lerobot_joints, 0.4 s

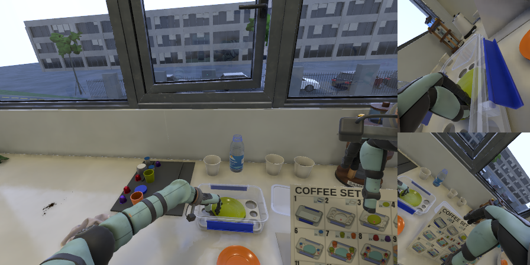R joints 129 65 -84 116 120 -98 110, 457 -97 1185, 0 0 -100, 100 0 0, 81, tips 13 -10 103, 18 89 104, 3 90 105. L joints 54 37 -41 55 101 -47 -32, 656 202 790, 15 -15 -98, -69 69 -21, 4, tips 14 -27 105, 17 -42 105, 4 -45 104. Torso joints 236. Base. Camera 154 36 1393, 83 36 -43, 38 -92 -5
{"right_j1.pos": 128.5, "right_j2.pos": 64.8, "right_j3.pos": -83.9, "right_j4.pos": 115.6, "right_j5.pos": 120.1, "right_j6.pos": -97.9, "right_j7.pos": 109.6, "right_grip.pos": 100, "right_thumb_x.pos": 12.6, "right_thumb_y.pos": -10.3, "right_thumb_z.pos": 103.3, "right_index_x.pos": 17.8, "right_index_y.pos": 89.0, "right_index_z.pos": 104.3, "right_middle_x.pos": 3.4, "right_middle_y.pos": 89.6, "right_middle_z.pos": 105.3, "left_j1.pos": 53.7, "left_j2.pos": 37.5, "left_j3.pos": -40.7, "left_j4.pos": 54.6, "left_j5.pos": 101.4, "left_j6.pos": -46.6, "left_j7.pos": -32.2, "left_grip.pos": 5, "left_thumb_x.pos": 13.9, "left_thumb_y.pos": -27.1, "left_thumb_z.pos": 105.2, "left_index_x.pos": 16.9, "left_index_y.pos": -42.3, "left_index_z.pos": 104.9, "left_middle_x.pos": 3.8, "left_middle_y.pos": -44.6, "left_middle_z.pos": 103.8, "t1.pos": 236.0, "forward.pos": 0.0, "left.pos": 0.0, "turn_left.pos": 0.0}

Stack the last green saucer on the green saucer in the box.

{"right_j1.pos": 128.5, "right_j2.pos": 64.8, "right_j3.pos": -83.9, "right_j4.pos": 115.6, "right_j5.pos": 120.2, "right_j6.pos": -97.9, "right_j7.pos": 109.6, "right_grip.pos": 100, "right_thumb_x.pos": 12.6, "right_thumb_y.pos": -10.3, "right_thumb_z.pos": 103.3, "right_index_x.pos": 17.8, "right_index_y.pos": 89.0, "right_index_z.pos": 104.3, "right_middle_x.pos": 3.4, "right_middle_y.pos": 89.6, "right_middle_z.pos": 105.3, "left_j1.pos": 53.9, "left_j2.pos": 37.5, "left_j3.pos": -40.9, "left_j4.pos": 54.5, "left_j5.pos": 101.4, "left_j6.pos": -46.7, "left_j7.pos": -32.0, "left_grip.pos": 12, "left_thumb_x.pos": 14.2, "left_thumb_y.pos": -23.6, "left_thumb_z.pos": 105.5, "left_index_x.pos": 17.0, "left_index_y.pos": -46.1, "left_index_z.pos": 105.4, "left_middle_x.pos": 3.8, "left_middle_y.pos": -47.8, "left_middle_z.pos": 103.9, "t1.pos": 235.9, "forward.pos": -0.1, "left.pos": 0.1, "turn_left.pos": 0.0}
